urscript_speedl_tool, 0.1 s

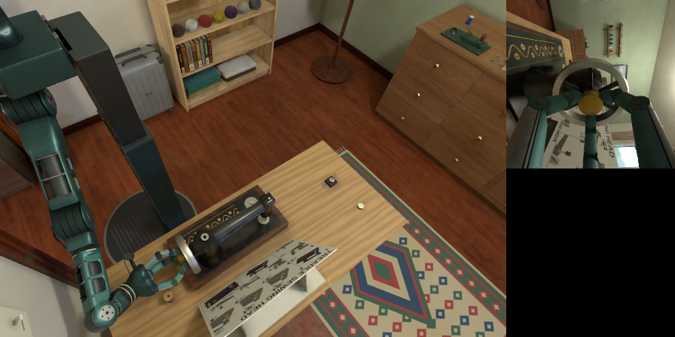R -203 913 261, 81 0 58, 33 -82 -46, 34, tips 0 -25 152, 22 13 152, -22 13 152. Base. Camera 1113, 2 84 55, 100 -3 0

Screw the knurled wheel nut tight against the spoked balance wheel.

speedl(in_tool([0.004, 0.001, 0.003, 0.05, -0.03, -1.10]), a=5)
rq_move(193)
set_thumb([0.000, -0.010, -0.009])
set_index([0.011, -0.004, -0.006])
set_middle([0.000, 0.000, 0.000])
set_base([0.000, 0.000, 0.00])
